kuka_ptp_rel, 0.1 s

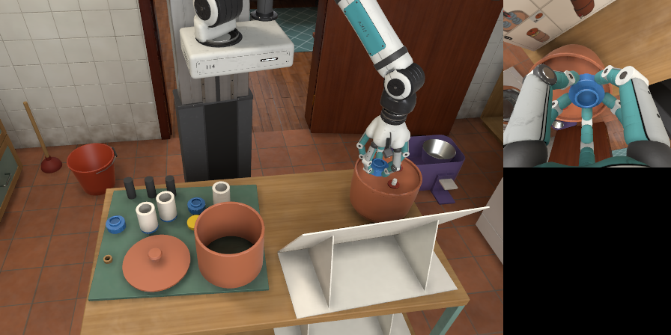R joints -31 44 88 0 49 -153, 576 312 197, 0 -1 -100, -100 -7 0, 46, tips 0 -31 146, 29 -9 146, 18 24 147, -18 25 146, -30 -9 146. Torso joints 855. Base. Camera 1265 -246 922, -71 21 -67, 28 96 1

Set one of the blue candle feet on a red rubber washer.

PTP_REL {A1 -0.95, A2 1.68, A3 -3.12, A4 -0.45, A5 1.19, A6 -3.78}
GRIP(30.8)
